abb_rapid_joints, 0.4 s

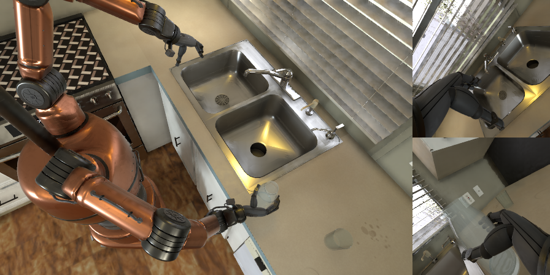R joints 57 66 16 90 133 65 -102, 571 -445 104, 88 48 0, 48 -88 -1, 61, tips 13 -1 104, 18 72 105, 3 73 105, -11 74 102. L joints -32 23 -15 104 -48 30 50, 527 72 330, 0 0 -100, -100 0 0, 81, tips 13 10 103, 18 -89 104, 3 -89 105, -11 -90 102. Torso joints 271. Camera 240 -579 983, 24 44 -87, 88 -48 0
T_ROB_R: MoveAbsJ [57.3,65.7,15.9,89.8,132.8,64.7,-101.9], vmax, fine, tool0;
T_ROB_R: g_MoveTo 60.6;
T_ROB_R: Set_thumb [12.8,-0.6,104.5];
T_ROB_R: Set_index [17.8,72.3,105.2];
T_ROB_R: Set_middle [3.2,73.0,104.9];
T_ROB_R: Set_ring [-10.7,74.0,102.4];
T_ROB_L: MoveAbsJ [-31.7,23.2,-14.6,104.5,-47.5,30.2,50.1], vmax, fine, tool0;
T_ROB_L: g_MoveTo 80.6;
T_ROB_L: Set_thumb [12.6,10.3,103.3];
T_ROB_L: Set_index [17.8,-89.0,104.3];
T_ROB_L: Set_middle [3.3,-89.5,105.3];
T_ROB_L: Set_ring [-10.6,-90.1,102.1];
Set_torso [270.7];

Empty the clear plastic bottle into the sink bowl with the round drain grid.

T_ROB_R: MoveAbsJ [56.5,59.9,17.8,97.2,136.6,64.7,-105.1], vmax, fine, tool0;
T_ROB_R: g_MoveTo 45.7;
T_ROB_R: Set_thumb [13.0,19.2,105.1];
T_ROB_R: Set_index [17.7,58.7,104.2];
T_ROB_R: Set_middle [3.3,67.3,104.2];
T_ROB_R: Set_ring [-10.6,70.7,102.4];
T_ROB_L: MoveAbsJ [-31.8,23.3,-14.8,104.6,-47.7,30.0,50.4], vmax, fine, tool0;
Set_torso [271.6];
